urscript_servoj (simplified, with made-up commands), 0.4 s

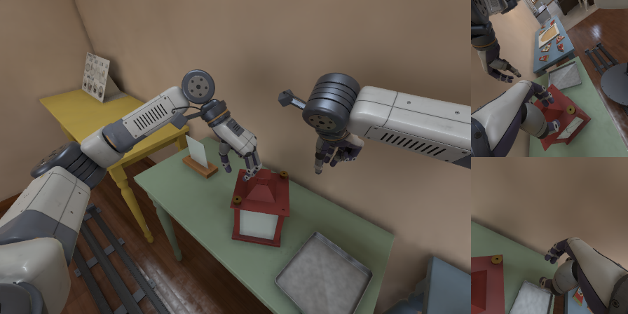R joints 103 18 -90 97 67 -103 103, 570 -38 1071, 0 -1 -100, 87 -49 0, 36, tips 14 21 124, 23 72 125, 6 72 125, -10 41 66, -21 39 60. L joints 71 48 -53 101 108 -88 -43, 490 165 1047, 1 0 -100, 9 100 0, 36, tips 15 -21 124, 23 -72 125, 6 -72 125, -10 -40 66, -22 -39 60. Torso joints 678. Base. Camera 130 32 1401, 73 28 -62, 36 -93 0
right: servoj([1.7925, 0.3089, -1.5794, 1.6857, 1.1641, -1.7934, 1.8035])
right: rq_move(160)
right: set_thumb([0.014, 0.021, 0.124])
right: set_index([0.023, 0.072, 0.125])
right: set_middle([0.006, 0.072, 0.125])
right: set_ring([-0.010, 0.041, 0.066])
right: set_little([-0.021, 0.039, 0.060])
left: servoj([1.2427, 0.8427, -0.9244, 1.7679, 1.8809, -1.5334, -0.7496])
left: rq_move(160)
left: set_thumb([0.015, -0.021, 0.124])
left: set_index([0.023, -0.072, 0.125])
left: set_middle([0.006, -0.072, 0.125])
left: set_ring([-0.010, -0.040, 0.066])
left: set_little([-0.022, -0.039, 0.060])
set_torso([0.678])
set_base([0.000, 0.000, 0.0000])

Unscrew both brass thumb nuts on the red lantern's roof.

right: servoj([1.7073, -0.0212, -1.6392, 1.2553, 1.1233, -1.8026, 1.9359])
right: rq_move(159)
right: set_thumb([0.015, 0.021, 0.124])
right: set_index([0.023, 0.073, 0.125])
left: servoj([1.2098, 0.7864, -0.9457, 1.7251, 1.9459, -1.6485, -1.0145])
left: set_little([-0.021, -0.039, 0.060])
